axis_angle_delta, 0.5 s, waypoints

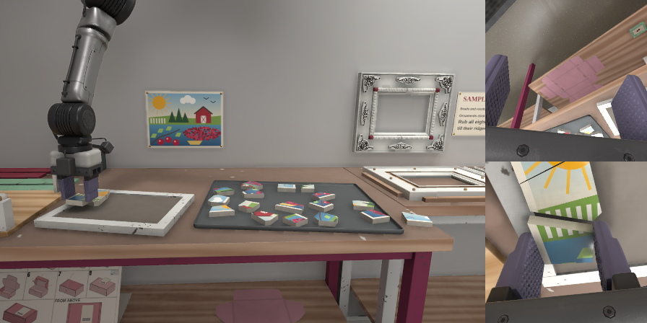R 291 -476 50, 0 0 -100, -62 79 0, 47. L 525 -64 276, 0 0 -100, 0 -100 0, 94. Base. Camera 530 309 292, -68 -70 -21, -71 70 1

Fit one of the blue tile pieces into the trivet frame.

right position: -0.1 0.0 -1.0; gripper: 4.5
left position: 0.0 0.0 0.0
base: 0.0 0.0 0.0
